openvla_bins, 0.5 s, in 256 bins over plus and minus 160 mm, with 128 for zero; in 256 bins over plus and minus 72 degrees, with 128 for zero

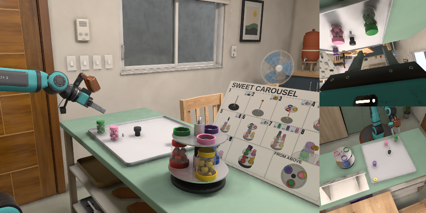R -270 11 1163, 67 47 57, -56 -19 81, 56. Camera 400, 0 -97 -23

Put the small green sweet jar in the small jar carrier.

127 132 131 128 127 127 129
